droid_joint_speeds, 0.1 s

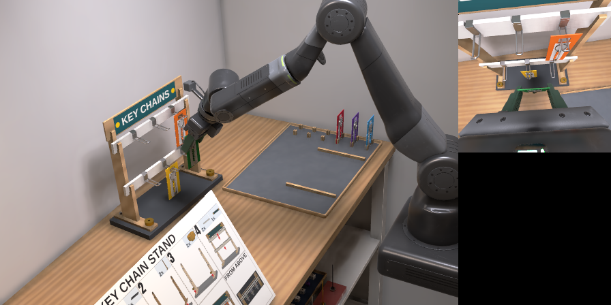R joints -17 39 82 -22 29 37, 706 87 217, 55 -3 -84, -6 -100 -1, 51. Torso joints 489. Base. Camera -242 1352 1107, 47 -72 -51, -86 -51 -8

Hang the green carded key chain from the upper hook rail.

[-0.36, 0.19, -0.49, -0.09, 0.40, 0.31, 0.63, 0.000, 0.000, 0.000, 0.00]
